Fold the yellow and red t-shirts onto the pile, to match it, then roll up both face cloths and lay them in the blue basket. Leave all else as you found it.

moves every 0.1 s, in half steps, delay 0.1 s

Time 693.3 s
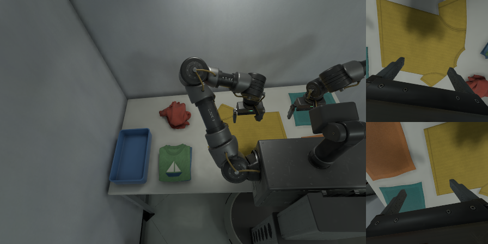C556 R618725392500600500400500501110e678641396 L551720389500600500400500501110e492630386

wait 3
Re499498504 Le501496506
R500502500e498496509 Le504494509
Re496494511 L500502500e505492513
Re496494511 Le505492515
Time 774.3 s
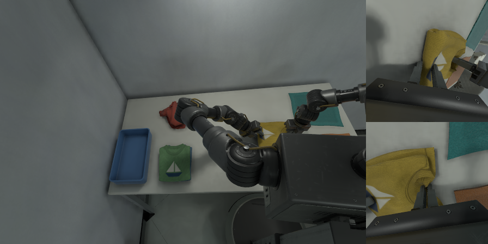C556 R616769391488599501599512500006e673666377 L576766391564577499577436499019e481677380

L496504501500500500494
L496504501
L496504501500500500497
hold
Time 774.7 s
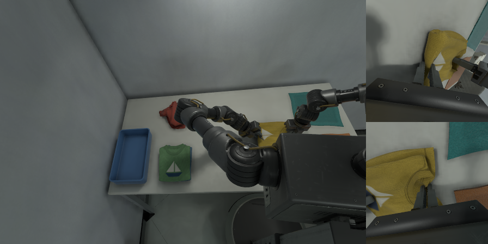C556 R616769391488599501599512500006e673666377 L575767391564577499577436499010e480678379

hold
L500500500498500500497
hold
hold
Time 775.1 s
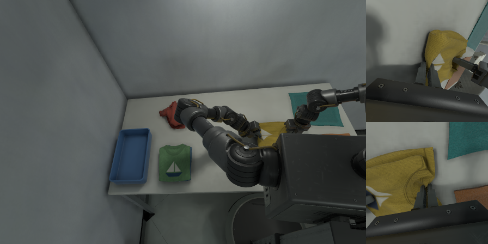C556 R616769391488599501599512500006e673666377 L575767391564576499576436499007e480678379

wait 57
R502496498498502500500 L498494500
R502486498498502502500 L498484500
R502480500499500504500 L498478500
R502476500499500504500 L500478498
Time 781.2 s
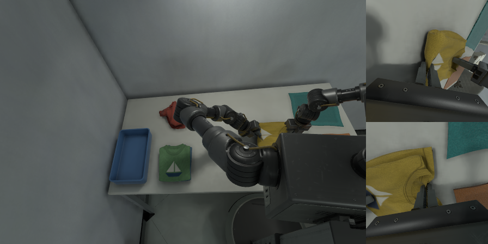C556 R616768391486599501599514499005e674665377 L575765392564577499577436500007e480677379

R502474500499500506500 L500476498502500500500
R502474500 L500476500
R502476500499500504500 L500478500
R500476500499500504500 L500478500
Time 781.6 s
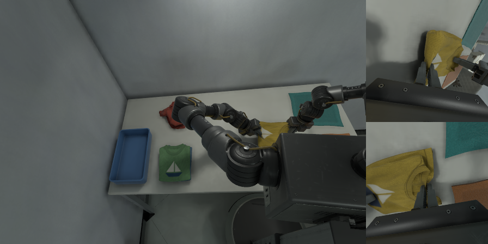C556 R616763391483599500599517499005e678662377 L575761391564576499576436499007e478674379

R502476500499500506500 L498478498
R502478500 L498478498
R502486498
R500494498 L500494500
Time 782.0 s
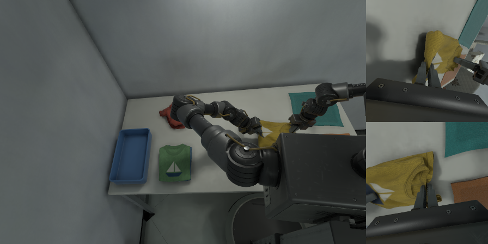C556 R616758391480598500598520499005e681660376 L574756391564576499576436499007e477672379

hold
hold
hold
hold
L501500496
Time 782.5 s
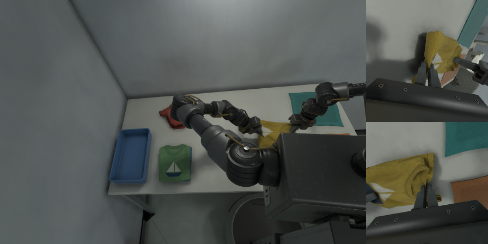C556 R616758391480598500598520499005e681659377 L574756391564576499576436499007e477671379

hold
hold
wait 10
R501484504500498502500 L498484502500496502500e496486503
R502468510500494502500 L497470505500492502500e493476504
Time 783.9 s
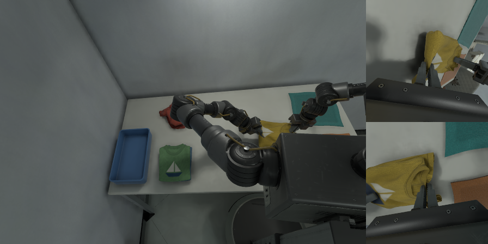C556 R616758390480598500598520499005e681659377 L575756391564576499576436499007e477671379

R501458516500492502500 L497460507500492500500
R501460516500492500500 L499464504500492500500
R500464518500492500500 L499466506500492500500
R500466520500492500500 L498470509500492500500
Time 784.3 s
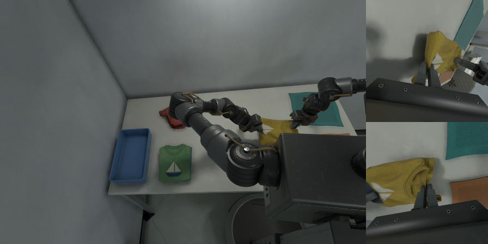C556 R616751393479598499598521503005e682654377 L574750392564577503577436503007e475667380

R501472522500492500500 L500472508500494500500
R501472524500492500500 L500474510500492500500
R501476524500488500500 L500476510500488500500
R501478526500486500500 L501478512500486500500
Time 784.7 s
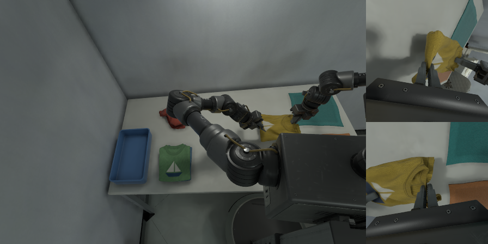C556 R616745397479598498597521509005e681649378 L574744394564577506576436507007e474664380

R501478533500484500500 L501478514500484500500
R499480535500484500500 L501480516500484500500
R500480537500484500500 L504482518500484500500
R500482539500484500500 L504484520500484500500
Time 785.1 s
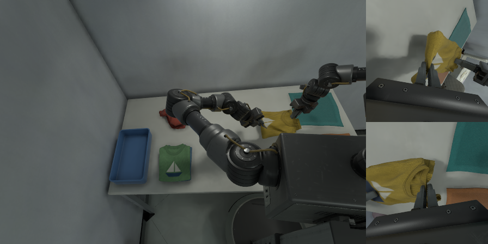C556 R616741403479598496596521519005e679646378 L574740396563577513575436515007e473662380

R501484543500484500500 L506484519500484500500
R501486545502484500500 L506484519500484500500
R500486547502484500500 L506486521500484500500
R500488549500484500500 L507488523500484500500
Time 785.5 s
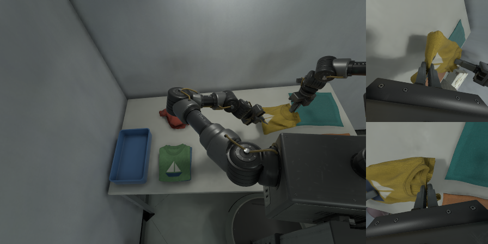C556 R616738412479598493593522529005e673643380 L575737400561577519573436523007e474661381

R499492553500484498500 L507490525500484500500e519488512
R499494551500486498500 L507492523500484502500e517490513
R499496533502492500500 L505496515e514494509
R501498514 L503498505500496500500
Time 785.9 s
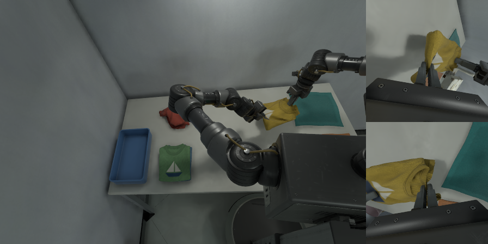C556 R616736422481598491590521539005e663642381 L577735405559577526570436531007e477659383

hold
R502500500500500500500
hold
hold
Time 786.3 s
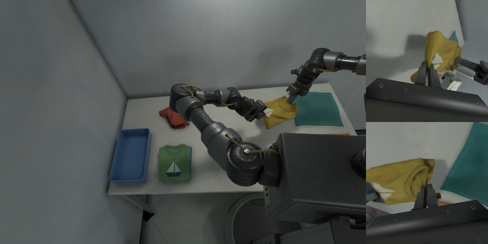C556 R616736424480598491589521540005e661642381 L577735406558577527570436532007e477660383

hold
hold
hold
hold
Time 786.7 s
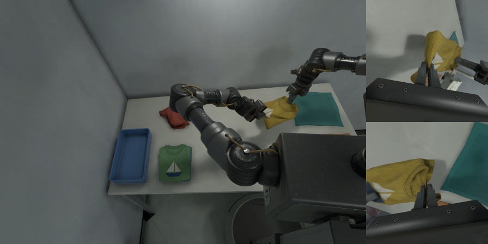C556 R616736424481598491589521540005e661642381 L577735406558577527570436532007e477660383

hold
hold
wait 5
B500500504
B500500511
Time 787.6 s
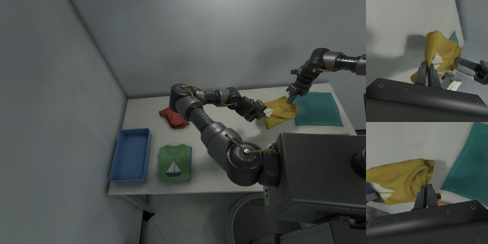C556 R616736424481598491589521540005e661642381 L577735406558577527570436532007e477660383

B500500521
R496498499 L496500499 B500500531
B500500540
B500500548
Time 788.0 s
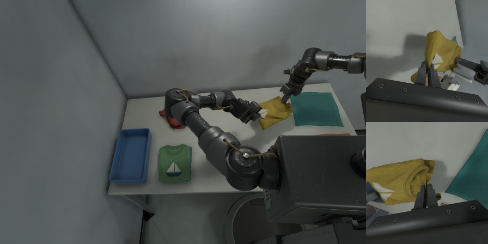C556 R606736425481598490586522546005e656642385 L569735405556577531568436536007e472660377

L498498498 B500500556
R500500500 B500500562
R498500500500498500500 L498498498500498500500 B500500568
B500500573
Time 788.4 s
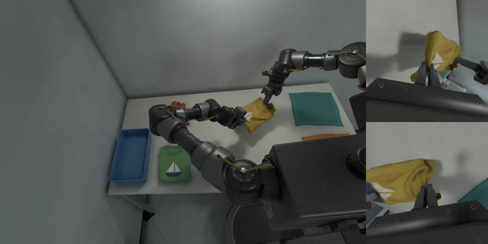C556 R581736426483598487577521560005e638642394 L548735400550577540561436547007e458659358

B500500579
R500498498 B500500582
B500500584
B500500587
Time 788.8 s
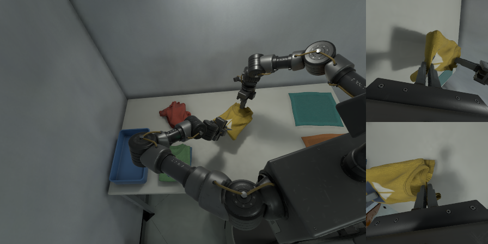C556 R548736421487598483561522576005e611642402 L521735387540577550548436560007e443660327

B500500587
B500500585
B500500584
B500500581
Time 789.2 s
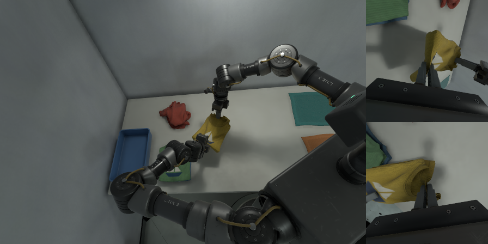C556 R514736406491598480541522589005e579642403 L496735367526577559532436570007e435660289

B500500579
B500500573
B500500569
B500500561
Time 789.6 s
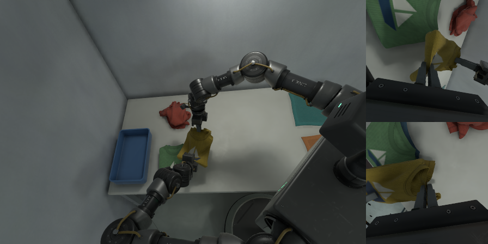C556 R487736386496598479520522596005e551642398 L479735345513577563516436575007e437660255

R502500502 B500500555
B500500547
R503500504 B500500538
L500500502 B500500529
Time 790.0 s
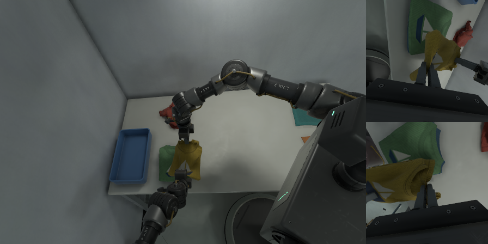C556 R472736370499598479506521598005e532642390 L470735327503577564504436577007e442660230

B500500521
L503500504 B500500512
R503500504 B504500504
B516500500
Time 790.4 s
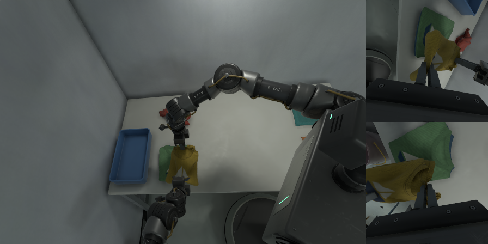C556 R467736364500598479500521598005e525642387 L467735321500577564500436577007e446660221

L498500502 B532500499
B542500500
R491508506500502498500 B542500500
B533500500
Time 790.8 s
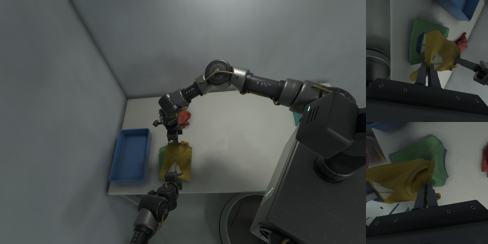C556 R457736371500598478501522598005e516642393 L456735329500577564500436577007e437660227

R505494497 B517500500
hold
hold
hold
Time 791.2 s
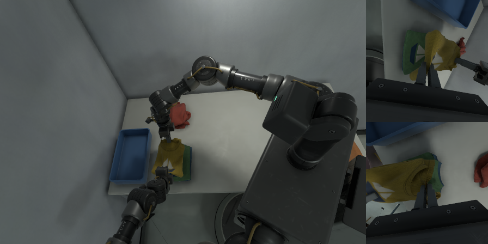C556 R449737376501598478502522598005e509641399 L449735333500577564500436577007e429659232

hold
hold
hold
hold
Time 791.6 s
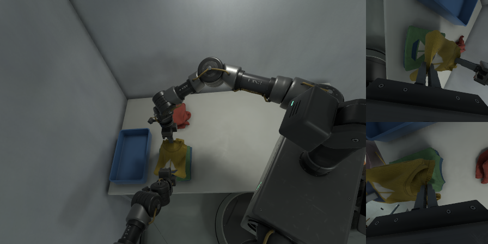C556 R452735374500598479501521598005e509642397 L451735332500577564500436577007e430660232

hold
hold
hold
hold
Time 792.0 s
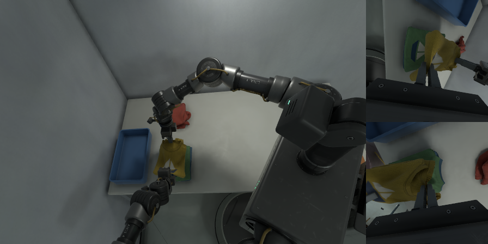C556 R452735374500598479501521598005e509642398 L451734332500577564500436577007e429660232

hold
hold
hold
hold
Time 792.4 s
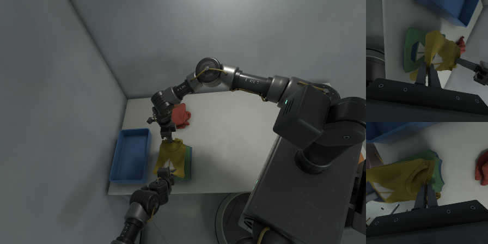C556 R451736375500598479501521598005e509642398 L451735332500577564500436577007e429660232

hold
hold
hold
hold
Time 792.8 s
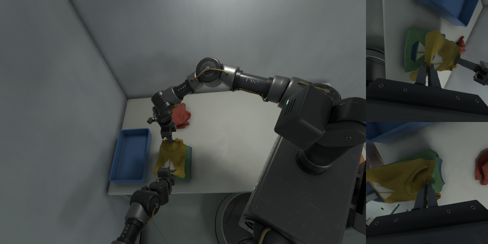C556 R451736375500598479501521598005e509642398 L451735332500577564500436577007e429660232

hold
hold
hold
R492508502 L500510500
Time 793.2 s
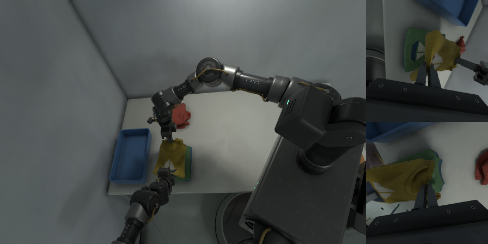C556 R451736375500598479501521598005e509642398 L451735332500577564500436577007e429660232

R484516501 L500520502
R480522500 L500528500500502500500
R480522500 L500528500
R486522501 L500526500
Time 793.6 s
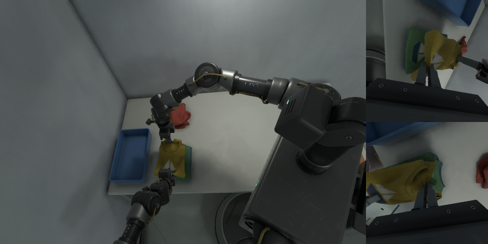C556 R448739375500598478501522598005e507645394 L451739332500577564501436577007e430662232

R490522502502500502500 L502524500
R494520501 L500522500
R496520501 L502522500500502500500
R500522500 L500522500
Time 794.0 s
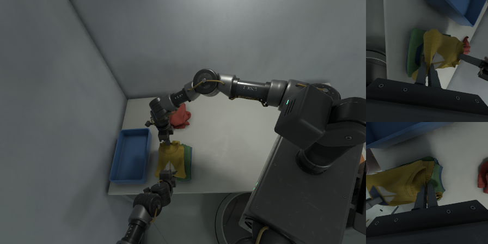C556 R446743375500598479501521598005e505648390 L451744332500577564501436577007e431666232

R502522500 L500522500
R504522501 L502522500
R508522500 L502520500
R510522500 L502520500
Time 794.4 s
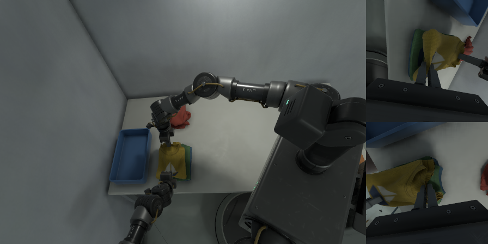C556 R447748375500598479501521598005e505652389 L451748332501577564501436577007e431669232

R512520499 L502520500
R515520501 L502520500
R516520501 L500518500
R520520500 L502518500
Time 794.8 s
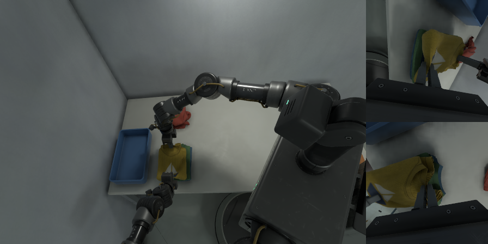C556 R449751375499598479501521598005e506654391 L451752332501577564501436577007e432672233

R520520500 L504518499
R518518500 L504518499e501506504
R515516501 L502516498
R508514500 L500514498
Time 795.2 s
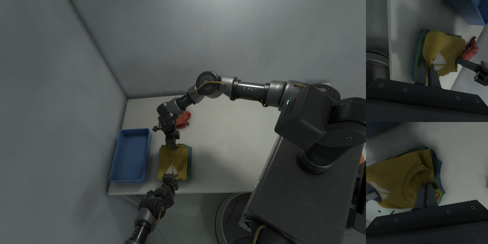C556 R453756375499598479501521598005e508656394 L452756332501577564502436577007e433674233

R502514502 L500512500
R498514500 L502512500
R494514501 L500512500
R492514502 L500514498
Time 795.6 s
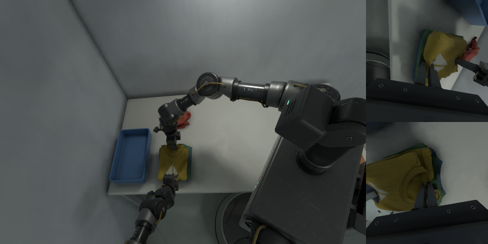C556 R453758375499598479501521598005e508658395 L452757332501576565502435576007e433675234

R490514502 L498512500
L498512498
R494512501 L498512500
hold
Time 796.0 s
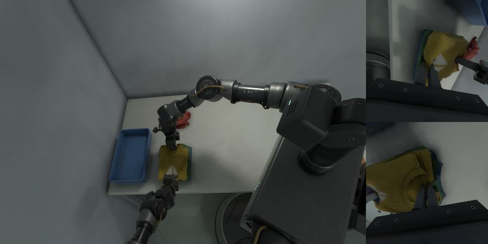C556 R452758375500598479501521598005e507659392 L452758332501576565502435576007e433676233

hold
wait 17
R493496504 L498508500496500499500
R489484504 L498506500
R486478503 L498504500496500499500
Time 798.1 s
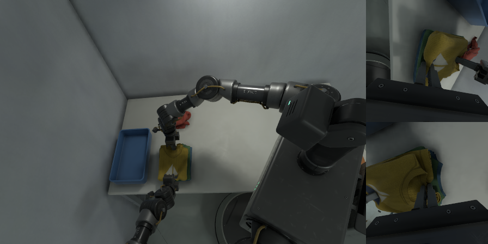C556 R452757375500598479501521598005e507659392 L452758332501576565501435576007e433676233

R486480501 L498504498496498499500
R486488501
R482494502
R480500502 L498504500
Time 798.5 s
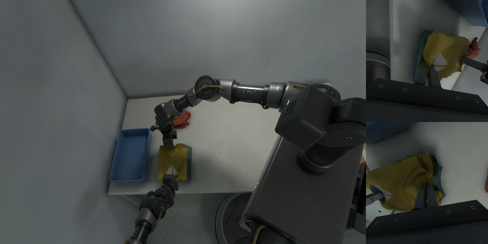C556 R449754375500598479501521598005e506657390 L451757332501577564501436577007e433675234

R477504499
R479504498
R481504498
R482506500
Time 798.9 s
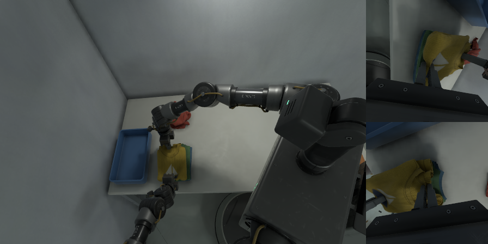C556 R445755375500598479501521598005e504659384 L451757332501577564501436577007e433675234

R484510499
R487516499
R489518498
hold
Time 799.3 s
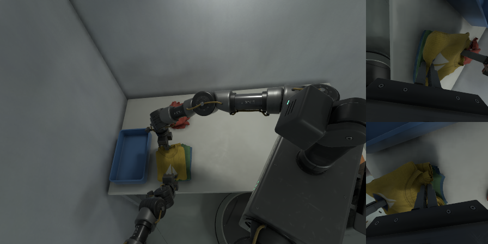C556 R442757374500598479501521598005e502663377 L451757332501577564501436577007e433675234

R496506501
hold
hold
hold
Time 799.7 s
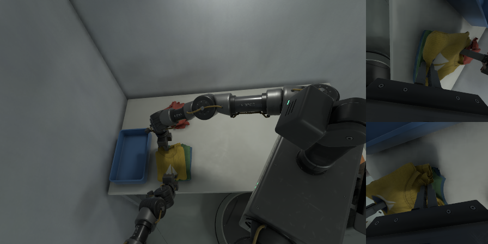C556 R442757374500598479501521598005e502665374 L451757332501577564501436577007e433675234

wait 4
R509498502500502498500
R517492503
R521490504
R521492504
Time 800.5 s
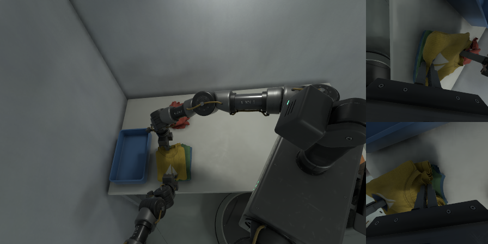C556 R444756374500598479502521598005e503663377 L451757332501577564501436577007e433675234

R523496503
R525498503
R527500502
R525500503e516498537
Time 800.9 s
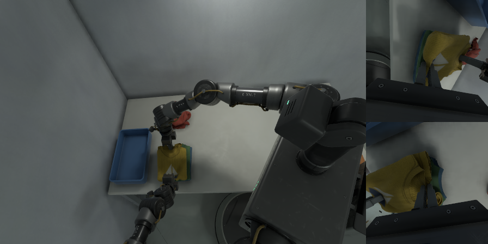C556 R448756375500598479502521598005e505659387 L451757332501577564501436577007e433675234

R521502502
R515504503
R509508502
R503512504
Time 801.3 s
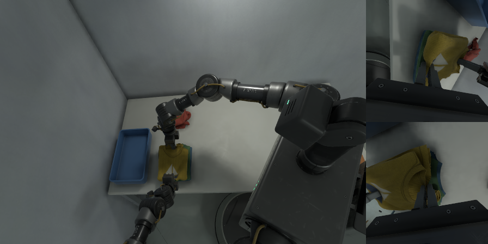C556 R452756375500598479502521598005e508659393 L451757332501577564501436577007e433675234

R501512504
R500506502
hold
hold
hold
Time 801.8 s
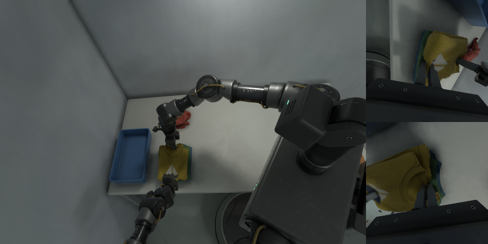C556 R452757375500598479502521598005e508660393 L451757332501577564501436577007e433675234

hold
R500502502502500500505 L500504500
R501500504 L501502504498500500505
R499500506500500502514 L500498510498502500511
R500498508 L501496512
R500498510500498500509 L500494510500500500509
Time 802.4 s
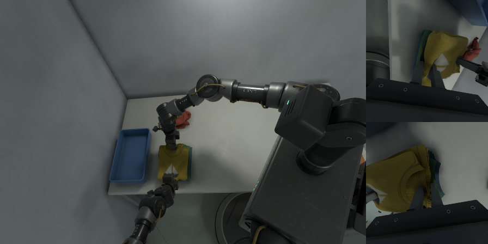C556 R452757376499598479502521598019e508660393 L451757333501577563501437577018e433675235

R501496512 L501492506
R501494512 L500494500
R499492515500500502500 L498494492
R500492520 L499496484
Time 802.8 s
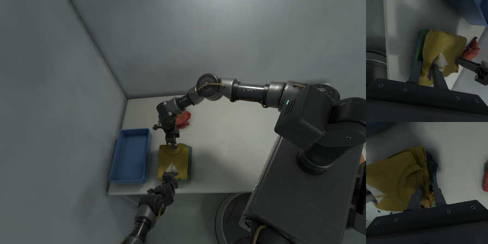C556 R452757378500598480502520598028e508659394 L451756334501577563501437577027e432674236

R501490526 L500498471
R502488528500500500503 L500498463500502500503
R500486531 L499498457
R500484531502500500504 L500496461500500500504
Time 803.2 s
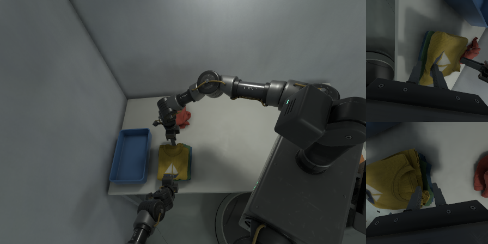C556 R452755384499598480501520598031e509658396 L451756328501577563502437577031e433673231

R504482530504504499500 L504494469492500500500
R512476530508508498500 L505490474482500500500
R521468532512510499500 L508480478476500501500
R532462534512510499504 L512472477474500501504e482446541
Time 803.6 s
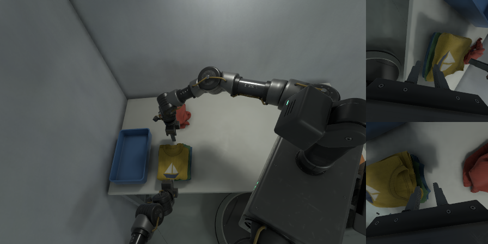C556 R454750389499599483505517598032e510655399 L452754322501582558501442582031e432670227

R541454530512510499500 L515462476473500499500
R549448530512510498500 L518454478473500499500
R555442529512510498500 L520448479473500499500
R562438532512510498504 L523440481472500502504
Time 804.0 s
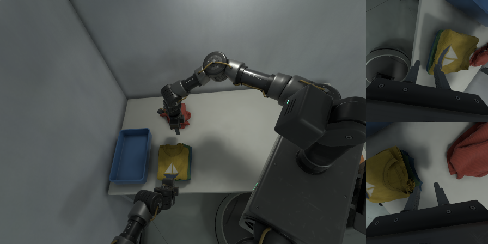C556 R462741396499600492512508599036e516646409 L455746318501590543501457590035e429660235

R568434531512510498500 L523434485472500502500
R568434531512510498500 L524434489474500501500
R547454519 L517454492
R522480508 L507482496492500500500
